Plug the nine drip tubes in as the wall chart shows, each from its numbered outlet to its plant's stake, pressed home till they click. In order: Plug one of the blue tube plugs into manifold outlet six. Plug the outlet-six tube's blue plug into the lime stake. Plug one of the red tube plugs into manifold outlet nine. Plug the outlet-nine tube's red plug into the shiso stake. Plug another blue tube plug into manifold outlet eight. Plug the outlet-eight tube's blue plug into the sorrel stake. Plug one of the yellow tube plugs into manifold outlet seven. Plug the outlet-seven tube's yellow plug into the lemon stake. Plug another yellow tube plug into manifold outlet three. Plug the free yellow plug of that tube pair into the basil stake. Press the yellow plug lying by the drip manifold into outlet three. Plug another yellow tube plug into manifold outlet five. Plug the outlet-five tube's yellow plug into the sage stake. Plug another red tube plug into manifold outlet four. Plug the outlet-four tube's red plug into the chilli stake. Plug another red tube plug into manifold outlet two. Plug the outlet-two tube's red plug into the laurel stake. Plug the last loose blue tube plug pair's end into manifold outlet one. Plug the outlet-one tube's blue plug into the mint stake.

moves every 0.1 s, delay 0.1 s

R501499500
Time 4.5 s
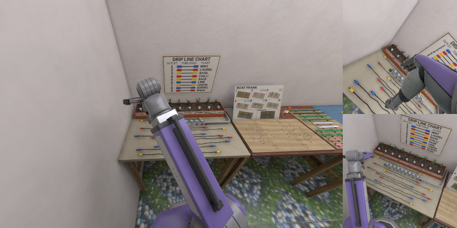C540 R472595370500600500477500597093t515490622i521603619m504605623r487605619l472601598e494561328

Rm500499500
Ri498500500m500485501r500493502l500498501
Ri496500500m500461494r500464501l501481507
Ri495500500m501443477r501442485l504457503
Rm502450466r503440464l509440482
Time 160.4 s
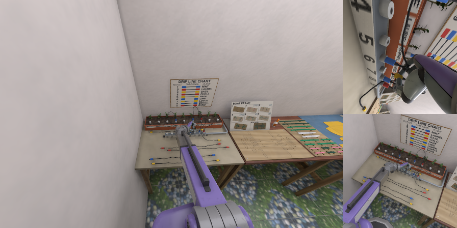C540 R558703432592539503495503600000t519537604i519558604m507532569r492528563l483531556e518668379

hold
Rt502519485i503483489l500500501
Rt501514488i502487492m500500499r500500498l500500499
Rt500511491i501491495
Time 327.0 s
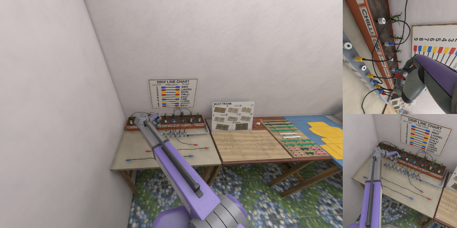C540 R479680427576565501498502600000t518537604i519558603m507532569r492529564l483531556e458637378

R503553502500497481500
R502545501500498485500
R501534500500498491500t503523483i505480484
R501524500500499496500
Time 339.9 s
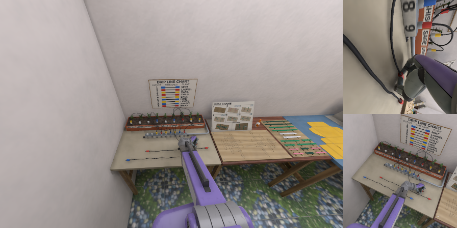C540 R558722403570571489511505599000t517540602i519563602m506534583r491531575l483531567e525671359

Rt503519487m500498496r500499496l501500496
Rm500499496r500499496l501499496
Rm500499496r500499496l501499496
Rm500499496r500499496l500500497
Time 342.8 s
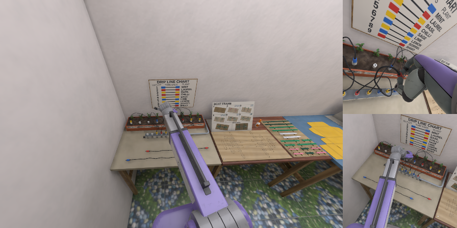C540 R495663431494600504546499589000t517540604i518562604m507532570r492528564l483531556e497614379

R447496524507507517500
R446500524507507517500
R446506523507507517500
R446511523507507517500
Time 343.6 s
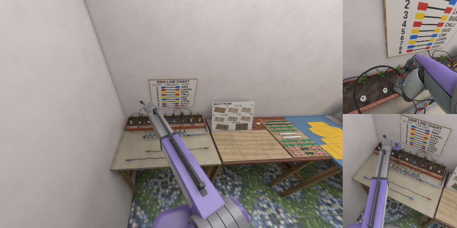C540 R452667450455586526561508579000t517540604i518562604m507532570r492528564l483531556e471623391

R480549508506506515500
R490546504505505513500
R498539500504504509500
R501530499502503505500
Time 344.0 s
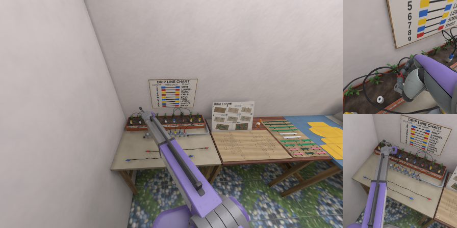C540 R441686455441571537565516574000t518540604i518562604m507532570r492528564l483531556e466646392

R502519498501501502500t504520482i504482489m500500499l500500501
R502509499t504516487i503487493r500500498l500500499
Rt503512490i502491496m500500498
Rt502510492i501492497m500500499l501500500
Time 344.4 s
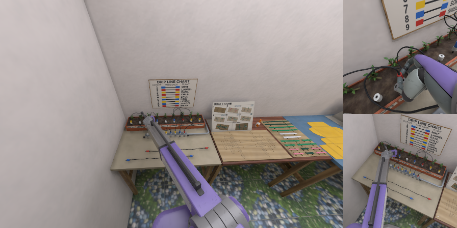C540 R441693455439569539566517573000t518540603i519563604m507532569r492528564l483531556e467651391

hold
Rm500500501l501500502
hold
hold
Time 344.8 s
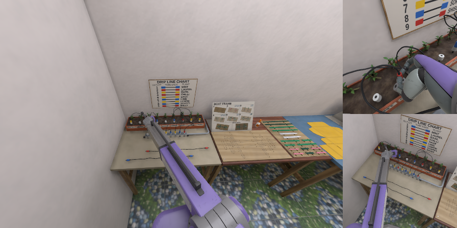C540 R441693455439569539566517573000t519540603i519563605m507532569r492528563l483531555e467652391

hold
hold
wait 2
R503499499506500500500
R504501498510500499500
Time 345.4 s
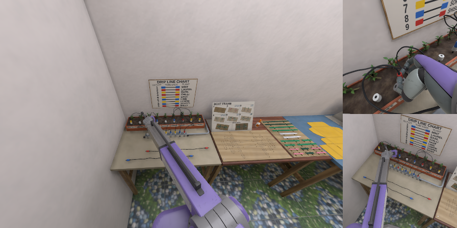C540 R441693455439569539566517573000t519540603i519563605m507532570r492528563l483531556e467651391

R503502497509500499500t502512491i501490495r499501500
R501504498t502511492i501491496
R501505499
R501505499
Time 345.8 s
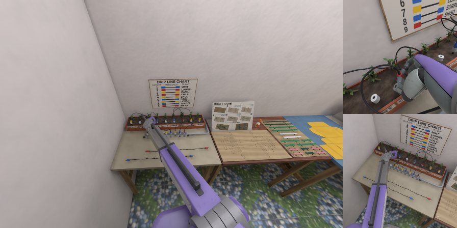C540 R442694455440566546566508575000t519540603i518563604m507532570r492529564l483531556e467656388

R501504499t501511493i501492496
Rt501513491i502489495
Rt501515489i502487493
R501501500t501517488i503485492
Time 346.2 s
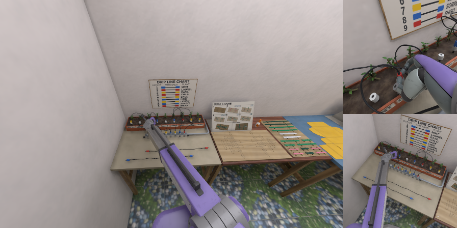C540 R442696455440566546566508575000t519540603i518563604m507532570r492529564l483531556e467657388

Rt502519485i504483490
Rt502521484i504482489
Rt502522482i504481488
R501502500
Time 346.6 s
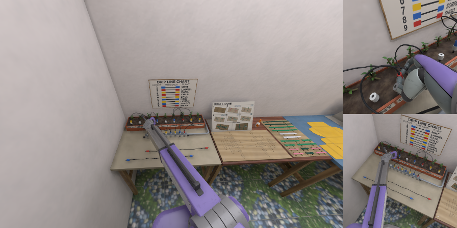C540 R442696455440566546566508575000t519540603i518562604m507532570r492529564l483531556e467657388

R502504501
R501506501
R501508501
R501509501
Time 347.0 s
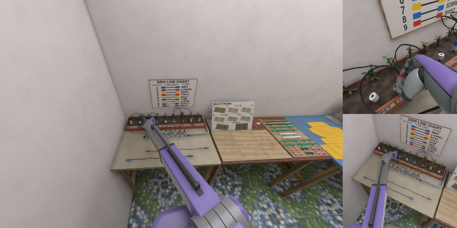C540 R441695457440565546566508575000t519540603i519562604m507532570r492529564l483531556e466657390

R500511501
R500510502
hold
hold
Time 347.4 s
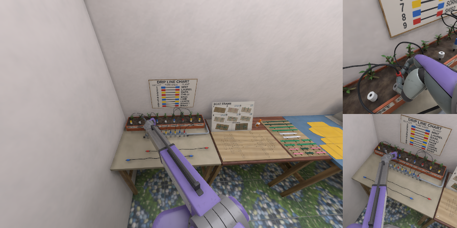C540 R441697457440565546566508575000t520540604i519561603m507532570r492529564l483531556e466658391

R500501501t502522480i503483490
R500498501t501518486i502487493r500500499
R500497501t500507496i500495498
Rt501500500i501500500r499500500l499500500
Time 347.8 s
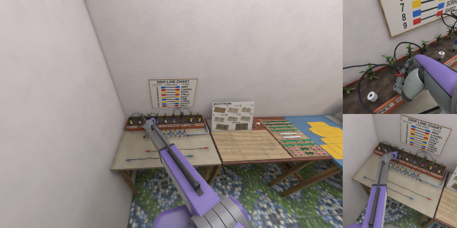C540 R442698455440566546566508574000t519540604i519562603m507532570r492529564l483531556e467659388

Rt501499500i500501500r499500500l499500500
Rt501499500r500501500l501500500
Rt501499500i500501500r501500500l501500500
Rt501497501i500503500
Rt500490500i499507501m500501505r500500503l500500502
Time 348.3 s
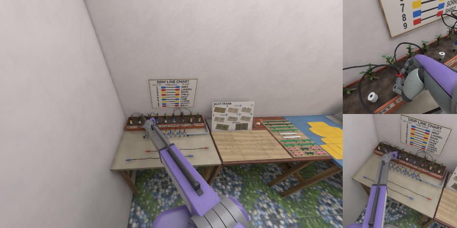C540 R442697455440566546566508574000t519538604i519563603m507532570r492529565l483531556e467659388

Rt499488499i499508501m500502509r500499506l500500508
Rt498492500i499505501m500502509r499501510l500501510
Rt498497500i499500501m500503509l500500505
Ri500498501m500502508r499502505l500500505
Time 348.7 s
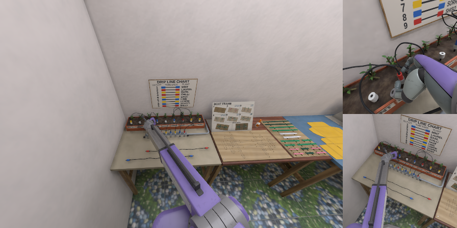C540 R442698455440566546566508574011t518527604i518571604m507534578r492529571l483531563e467659388

Rm499502506r500501503l500500505
Ri500499500r500501503l500501506
Rm500501502l500501502
Rl500501502
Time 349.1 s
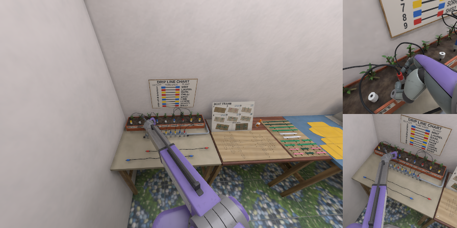C540 R442698455440566546566508574012t517526604i517570605m506536586r491531578l482532569e467659388

Rm500500501
hold
R503493498
R507484495
R511471492t500501500i500499500
R513459490t501504499i501495499m500499498r500500498l500500499
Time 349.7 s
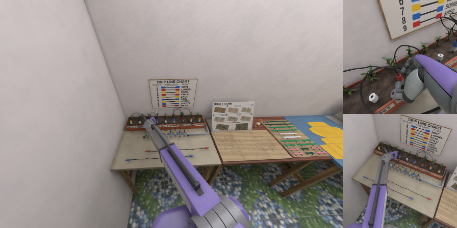C540 R444692454440566546566508575011t517527604i517569605m506536587r491531579l482532570e469654386

R512450491500498499500t500501500i500499500m500501500r500500499l500501501
R508444494499494497500t501505498i501495498m500500498r500500497l500500499
R506450486498489495500t500499500i500501500m500501501r499500500l500500501
R506464469498487494500m500500501r500500501l500500501
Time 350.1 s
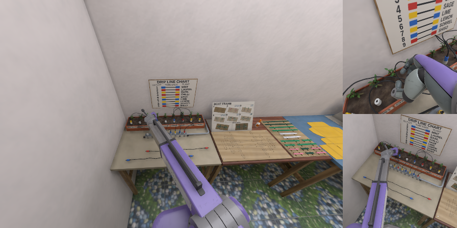C540 R447675451440568542563507577006t518530603i518566604m506536585r491531577l482532569e472641384

R507481452498486493500r500500501
R507494444498486493500
R507504444498486493500
R507512445498485493500
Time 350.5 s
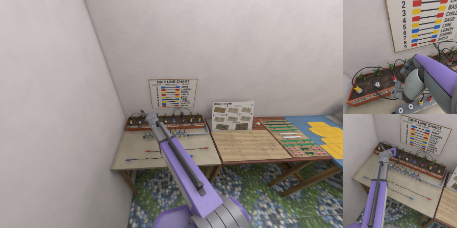C540 R449669433440574530548504587009t518528603i518567605m506536587r491531579l482532570e479631372

R507519448497485493500
R506526450497485493500
R506532453497486493500
R506537456497486493500
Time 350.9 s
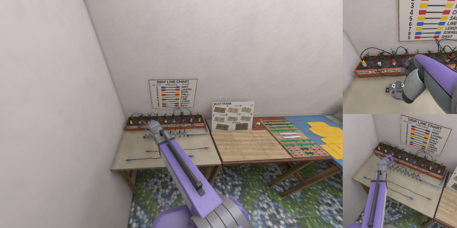C540 R451677413443581516531503595009t518528603i518568605m506536587r491531579l482532570e485634357

R505539459497486492500
R504543462497486492500
R503544465497486492500
R503544470498486493500
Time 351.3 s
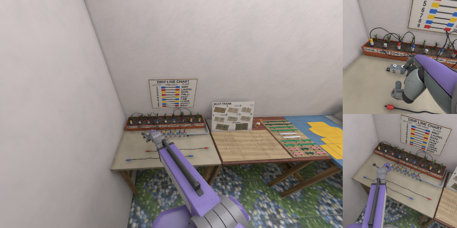C540 R452693397450586504514503599009t518528603i518568605m506536587r491531579l482532570e489644346

R502541475498488494500
R501536481498491495500
R500530487498494497500
R500523493
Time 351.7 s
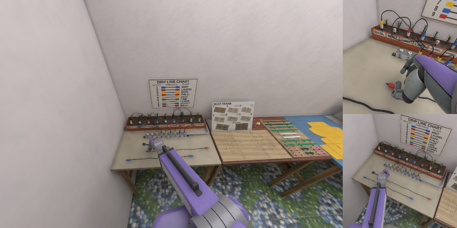C540 R453709388457590495499505600009t518528603i518568605m506536587r491531579l482532570e490655342

R500516496
hold
R501501499
hold
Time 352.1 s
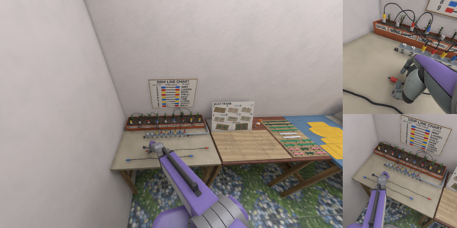C540 R453715386457590494498506600009t518528603i518568605m506536587r491531579l482532570e490660341

hold
R497507500
R494514499500499499500
R493518499
R495517499
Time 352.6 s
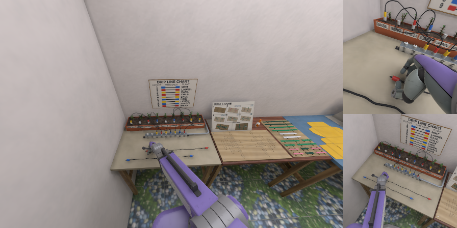C540 R451719386458591493497506600009t518528603i518568605m506536587r491531579l482532570e488663342

R497515499
R499511500
R500506500
hold
